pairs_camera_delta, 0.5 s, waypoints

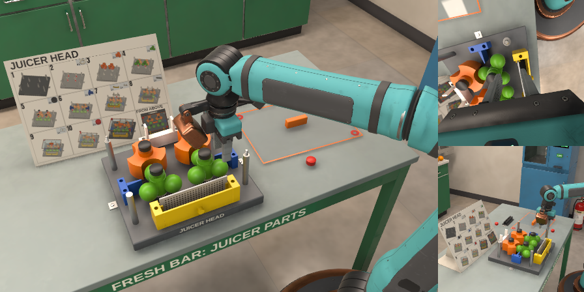R 7 10 1035, 1 73 68, 41 62 -67, 39. Base. Camera 884, -1 -73 -68

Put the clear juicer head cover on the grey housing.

position x=+88 y=-74 z=+82 rotation rx=+0.3 ry=+1.2 rz=+1.0
